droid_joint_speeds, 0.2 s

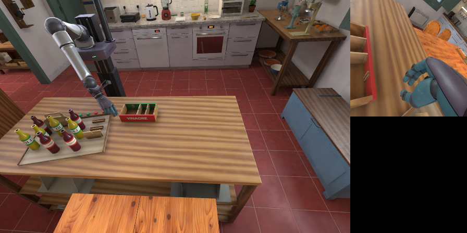R joints -13 68 18 82 -56 -9 22, 588 328 134, 5 8 -100, 63 77 10, 17, tips 15 31 124, 23 63 125, 7 63 125, -10 40 66, -21 39 60. Torso joints 894. Base. Camera 1362 845 860, -71 -10 -69, -7 100 -7

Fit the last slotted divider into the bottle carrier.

[-0.36, -0.02, -0.67, 0.00, 0.86, -0.19, 0.11, 0.83, 0.000, 0.000, 0.000, 0.000, 0.000, 0.000, 0.000, 0.000, 0.000, 0.000, 0.000, 0.000, 0.000, 0.000, 0.000, 0.000, 0.000, 0.000, 0.00]
